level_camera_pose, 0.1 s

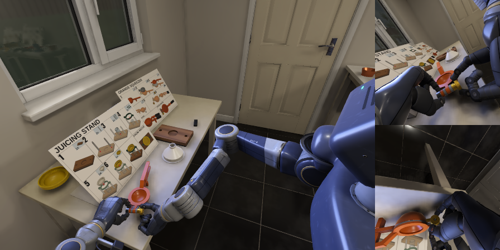R -179 631 371, -82 25 52, -4 87 -48, 11, tips 15 27 124, 15 64 126, 7 43 74, -10 40 66, -21 39 59. L -236 625 376, 19 86 48, -8 50 -86, 5, tips 15 -32 124, 16 -59 125, 7 -45 63, -10 -43 56, -22 -42 51. Base. Camera 671, -2 57 82, 100 3 0
R455658343418525552496587452011t500500500i500500500m500500500r500500500l500500500 L441656344519586548492550414005t500500500i500500500m500500500r500500500l500500500 B500500500

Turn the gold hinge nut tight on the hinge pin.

R456658343417538542494568427000t502517495i503485495m500500497r500500497l500500497 L441656344519586548492550414000t502472488i506530485
